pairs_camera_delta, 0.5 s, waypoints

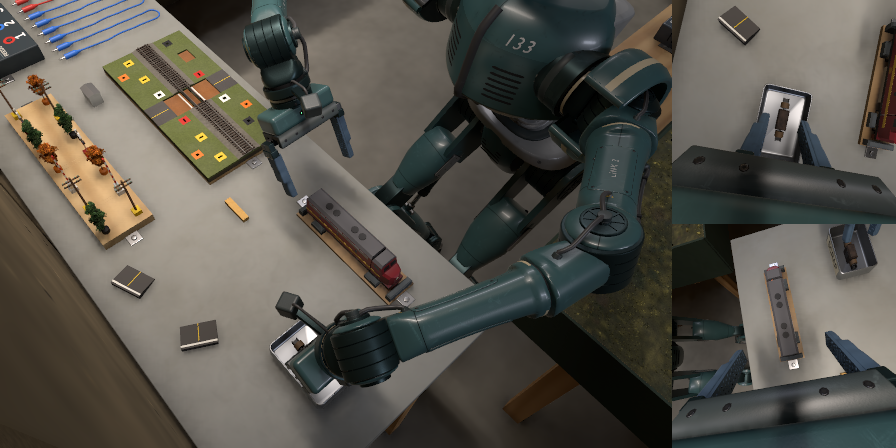R -27 -89 829, 30 78 55, -74 56 -38, 110. L -33 181 744, -31 23 92, 74 -55 38, 40. Camera 789, 4 -54 -84

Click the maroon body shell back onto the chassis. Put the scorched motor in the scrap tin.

R: position x=+0 y=+0 z=+0 | L: position x=+43 y=+2 z=-84 rotation rx=-0.1 ry=-0.1 rz=+0.0 grip=+63
